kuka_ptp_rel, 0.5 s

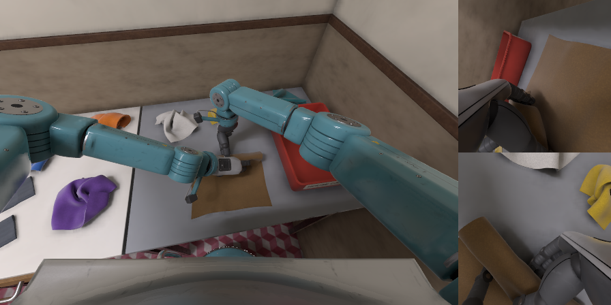R joints 72 -4 -78 49 69 -91 42, 455 9 31, -73 -12 -67, 66 10 -74, 35, tips 15 11 124, 21 61 126, 4 60 126. L joints 82 26 -116 113 17 -41 32, 421 4 22, 44 5 -90, -11 99 0, 96, tips 16 12 123, 21 -104 125, 4 -106 125. Torso joints 293. Base. Head 0 57. Camera 143 0 555, 54 0 -84, 0 -100 0

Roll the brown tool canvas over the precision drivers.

R: PTP_REL {A1 -0.52, A2 3.50, A3 -1.94, A4 8.08, A5 -1.11, A6 2.11, A7 4.65}
R: GRIP(20.2)
L: PTP_REL {A1 0.06, A2 0.05, A3 0.00, A4 0.05, A5 0.03, A6 0.02, A7 0.00}
